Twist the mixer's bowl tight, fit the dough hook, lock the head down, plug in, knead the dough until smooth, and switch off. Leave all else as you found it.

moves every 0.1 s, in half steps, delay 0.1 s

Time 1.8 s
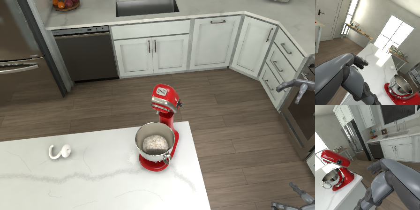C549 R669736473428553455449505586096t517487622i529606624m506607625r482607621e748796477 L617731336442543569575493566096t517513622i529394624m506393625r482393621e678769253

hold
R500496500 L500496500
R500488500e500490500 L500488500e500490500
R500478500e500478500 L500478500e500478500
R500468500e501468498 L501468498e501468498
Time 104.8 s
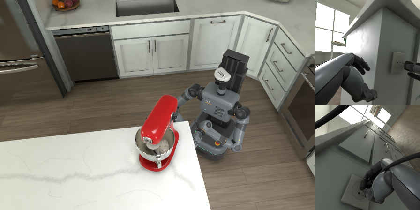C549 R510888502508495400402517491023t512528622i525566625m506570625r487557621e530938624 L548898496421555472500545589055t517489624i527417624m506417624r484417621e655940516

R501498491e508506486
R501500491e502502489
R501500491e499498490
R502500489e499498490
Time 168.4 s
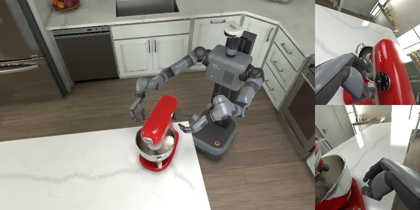C549 R469793476542568440411518459012t517533624i525561625m506561625r486561621e511799585 L530761449422531555536450579042t517483623i526424625m506424624r485424621e623794495

hold
hold
hold
hold
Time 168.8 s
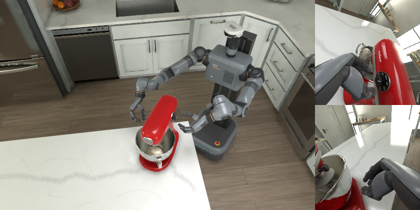C549 R469793476542568440411518459012t517533624i525561625m506561625r486561621e511799585 L530761449422531555536450579042t517483623i526424625m506424624r485424621e623794495

hold
hold
hold
hold
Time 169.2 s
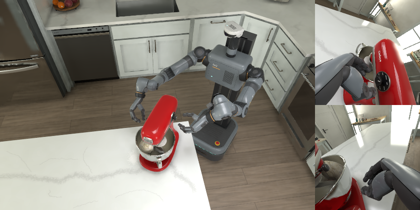C549 R469793476542568440411518459012t517533624i525561625m506561625r486561621e511799585 L530761449422531555536450579042t517483623i526424625m506424624r485424621e623794495

hold
hold
hold
hold
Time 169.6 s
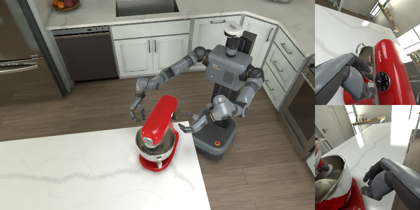C549 R469793476542568440411518459012t517533624i525561625m506561625r486561621e511799585 L530761449422531555536450579042t517483623i526424625m506424624r485424621e623794495

hold
hold
hold
hold
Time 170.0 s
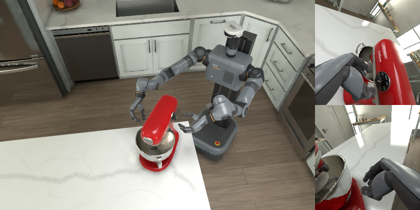C549 R469793476542568440411518459012t517533624i525561625m506561625r486561621e511799585 L530761449422531555536450579042t517483623i526424625m506424624r485424621e623794495

hold
hold
hold
hold
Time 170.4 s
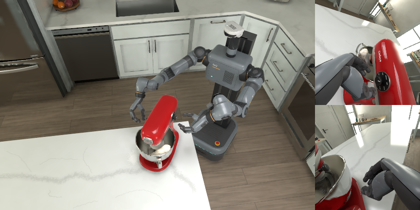C549 R469793476542568440411518459012t517533624i525561625m506561625r486561621e511799585 L530761449422531555536450579042t517483623i526424625m506424624r485424621e623794495

hold
hold
hold
hold
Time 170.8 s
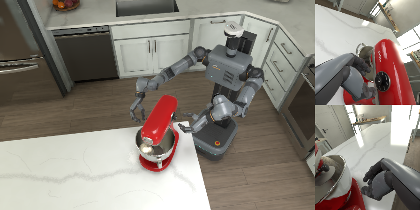C549 R469793476542568440411518459012t517533624i525561625m506561625r486561621e511799585 L530761449422531555536450579042t517483623i526424625m506424624r485424621e623794495

hold
hold
hold
hold
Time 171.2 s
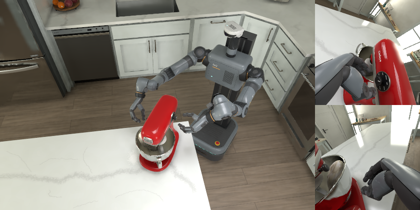C549 R469793476542568440411518459012t517533624i525561625m506561625r486561621e511799585 L530761449422531555536450579042t517483623i526424625m506424624r485424621e623794495

hold
hold
hold
hold
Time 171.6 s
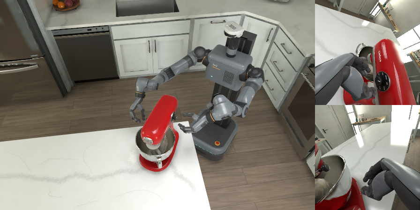C549 R469793476542568440411518459012t517533624i525561625m506561625r486561621e511799585 L530761449422531555536450579042t517483623i526424625m506424624r485424621e623794495

hold
hold
hold
hold
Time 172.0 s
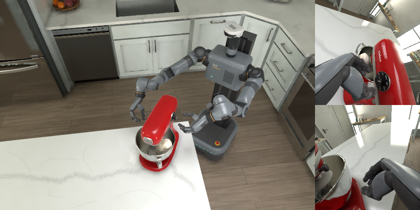C549 R469793476542568440411518459012t517533624i525561625m506561625r486561621e511799585 L530761449422531555536450579042t517483623i526424625m506424624r485424621e623794495

hold
hold
hold
hold
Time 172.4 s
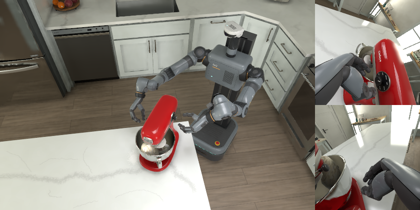C549 R469793476542568440411518459012t517533624i525561625m506561625r486561621e511799585 L530761449422531555536450579042t517483623i526424625m506424624r485424621e623794495

hold
hold
hold
hold
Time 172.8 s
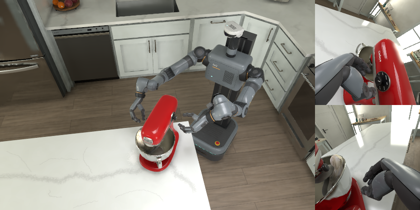C549 R469793476542568440411518459012t517533624i525561625m506561625r486561621e511799585 L530761449422531555536450579042t517483623i526424625m506424624r485424621e623794495

hold
hold
hold
hold
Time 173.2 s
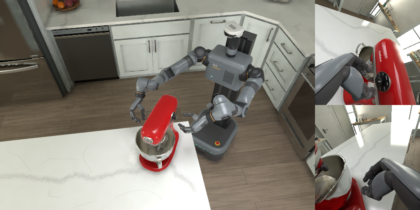C549 R469793476542568440411518459012t517533624i525561625m506561625r486561621e511799585 L530761449422531555536450579042t517483623i526424625m506424624r485424621e623794495

hold
hold
hold
hold
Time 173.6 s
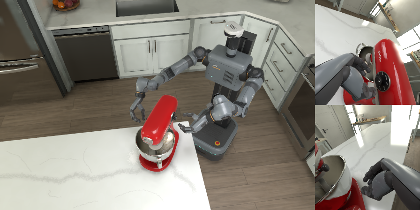C549 R469793476542568440411518459012t517533624i525561625m506561625r486561621e511799585 L530761449422531555536450579042t517483623i526424625m506424624r485424621e623794495

hold
hold
hold
hold
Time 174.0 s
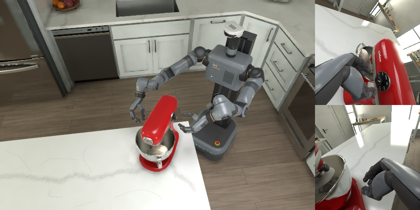C549 R469793476542568440411518459012t517533624i525561625m506561625r486561621e511799585 L530761449422531555536450579042t517483623i526424625m506424624r485424621e623794495

hold
hold
hold
hold
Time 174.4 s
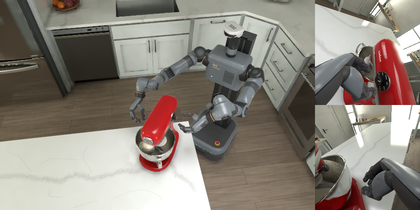C549 R469793476542568440411518459012t517533624i525561625m506561625r486561621e511799585 L530761449422531555536450579042t517483623i526424625m506424624r485424621e623794495

hold
hold
hold
hold
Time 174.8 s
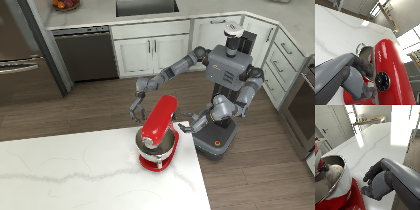C549 R469793476542568440411518459012t517533624i525561625m506561625r486561621e511799585 L530761449422531555536450579042t517483623i526424625m506424624r485424621e623794495

hold
hold
hold
hold
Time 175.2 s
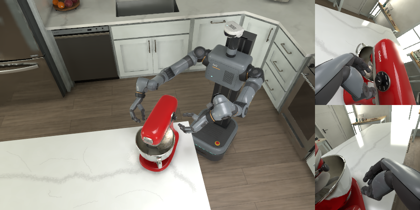C549 R469793476542568440411518459012t517533624i525561625m506561625r486561621e511799585 L530761449422531555536450579042t517483623i526424625m506424624r485424621e623794495

hold
hold
hold
hold
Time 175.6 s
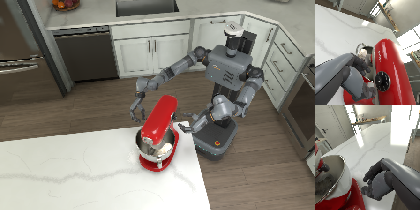C549 R469793476542568440411518459012t517533624i525561625m506561625r486561621e511799585 L530761449422531555536450579042t517483623i526424625m506424624r485424621e623794495

hold
hold
hold
hold
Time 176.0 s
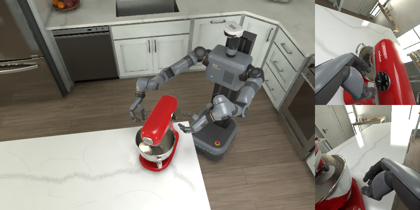C549 R469793476542568440411518459012t517533624i525561625m506561625r486561621e511799585 L530761449422531555536450579042t517483623i526424625m506424624r485424621e623794495

hold
hold
hold
hold
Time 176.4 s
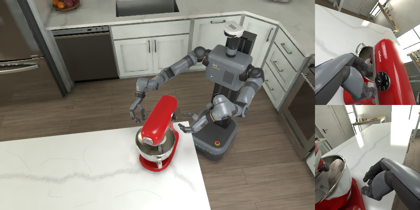C549 R469793476542568440411518459012t517533624i525561625m506561625r486561621e511799585 L530761449422531555536450579042t517483623i526424625m506424624r485424621e623794495

hold
hold
hold
hold
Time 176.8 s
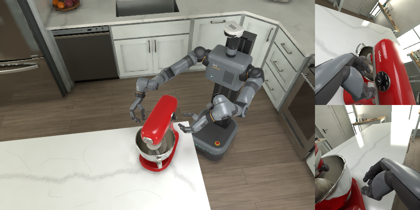C549 R469793476542568440411518459012t517533624i525561625m506561625r486561621e511799585 L530761449422531555536450579042t517483623i526424625m506424624r485424621e623794495

hold
hold
hold
hold
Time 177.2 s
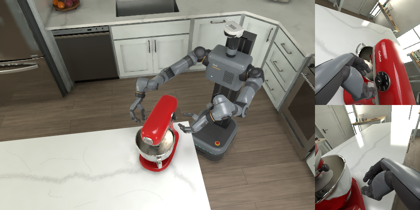C549 R469793476542568440411518459012t517533624i525561625m506561625r486561621e511799585 L530761449422531555536450579042t517483623i526424625m506424624r485424621e623794495

hold
hold
hold
hold
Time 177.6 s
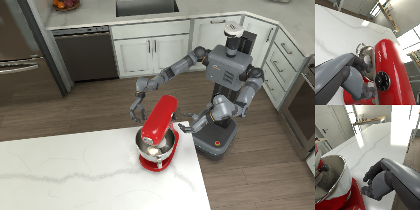C549 R469793476542568440411518459012t517533624i525561625m506561625r486561621e511799585 L530761449422531555536450579042t517483623i526424625m506424624r485424621e623794495

hold
hold
hold
hold
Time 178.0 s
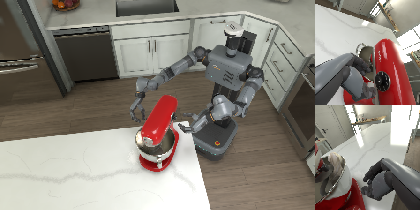C549 R469793476542568440411518459012t517533624i525561625m506561625r486561621e511799585 L530761449422531555536450579042t517483623i526424625m506424624r485424621e623794495

hold
hold
hold
hold
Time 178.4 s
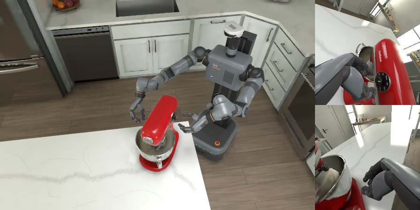C549 R469793476542568440411518459012t517533624i525561625m506561625r486561621e511799585 L530761449422531555536450579042t517483623i526424625m506424624r485424621e623794495

hold
hold
hold
hold
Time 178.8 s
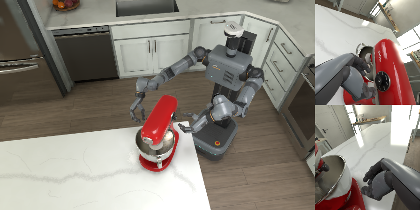C549 R469793476542568440411518459012t517533624i525561625m506561625r486561621e511799585 L530761449422531555536450579042t517483623i526424625m506424624r485424621e623794495

hold
hold
hold
hold
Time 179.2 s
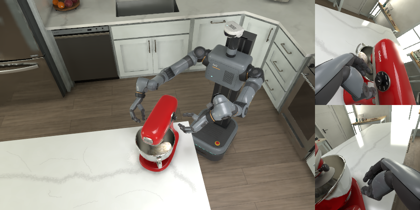C549 R469793476542568440411518459012t517533624i525561625m506561625r486561621e511799585 L530761449422531555536450579042t517483623i526424625m506424624r485424621e623794495

hold
hold
hold
hold
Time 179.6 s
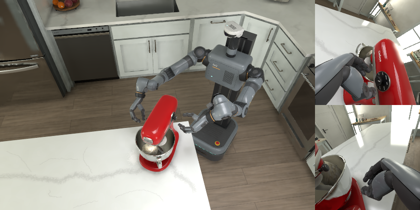C549 R469793476542568440411518459012t517533624i525561625m506561625r486561621e511799585 L530761449422531555536450579042t517483623i526424625m506424624r485424621e623794495

hold
hold
hold
hold
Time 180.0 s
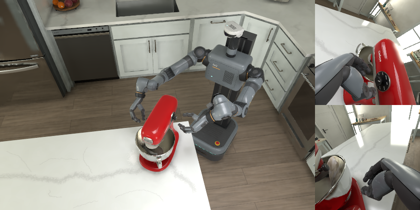C549 R469793476542568440411518459012t517533624i525561625m506561625r486561621e511799585 L530761449422531555536450579042t517483623i526424625m506424624r485424621e623794495

hold
hold
hold
L499500502488500505500
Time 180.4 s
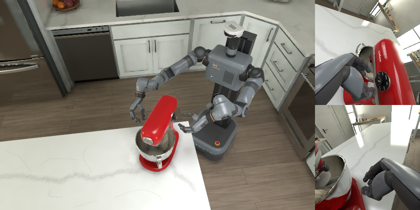C549 R469793476542568440411518459012t517533624i525561625m506561625r486561621e511799585 L530761449422531555536450579042t517483623i526424625m506424624r485424621e623794495

L498498503478500510500
L498500503471500514500
L498500503466500515500
L498500503465500517500
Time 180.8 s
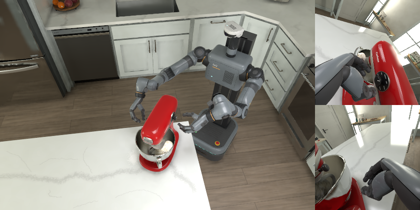C549 R469793476542568440411518459012t517533624i525561625m506561625r486561621e511799585 L530761450420534550538464585042t517483623i526424625m506424624r485424621e625798496

L496498502464500518500
L496498502465500517500
L497500505465500517500
L498500503465500517500
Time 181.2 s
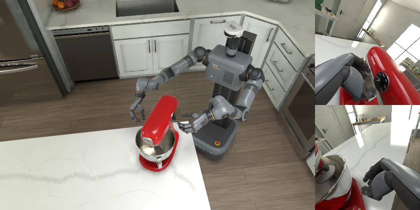C549 R469793476542568440411518459012t517533624i525561625m506561625r486561621e511799585 L529761450416536541541493591042t517483623i526424625m506424624r485424621e627806497

L498500503465500517500
L498500503465500517500
L498502503464500518500
L496502502464500518500
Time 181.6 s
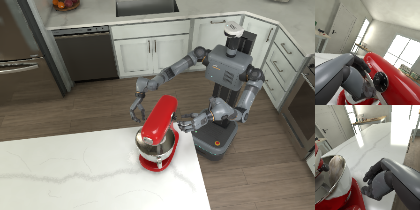C549 R469793476542568440411518459012t517533624i525561625m506561625r486561621e511799585 L528761450412535531540522589042t517483623i526424625m506424624r485424621e630814499

L495502504465500517500
L497500505465500517500
L498500503465500517500
L498502503465500517500
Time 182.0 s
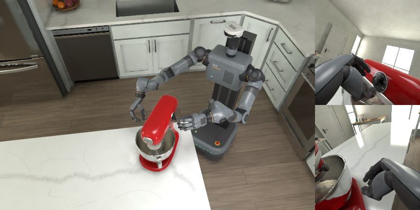C549 R469793476542568440411518459012t517533624i525561625m506561625r486561621e511799585 L527761451408531522536550579042t517483623i526424625m506424624r485424621e633819501

L496502502465500517500
L496502502469500514500
L494500503475500511500
L481500510486502508500
